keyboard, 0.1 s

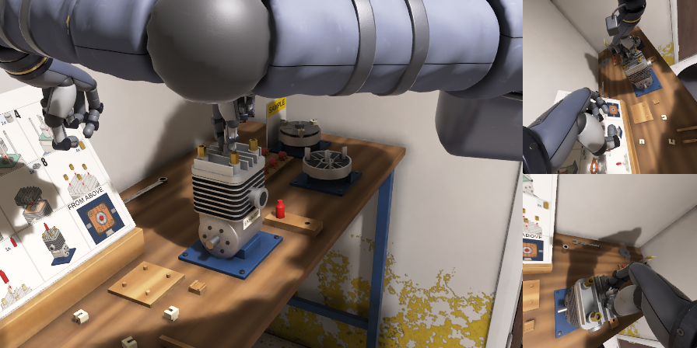R -60 362 912, -1 100 -1, -36 1 93, 8, tips 14 35 124, 23 60 125, 6 57 125, -10 43 56, -22 42 51. L -248 286 717, 0 100 0, -23 0 -97, 12, tips 17 -28 106, 17 -67 108, 7 -43 74, -10 -40 66, -22 -39 59. Base. Camera 1380, -1 42 91, 100 1 0

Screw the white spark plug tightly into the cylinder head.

R> d1 r1 w1 e1 x8
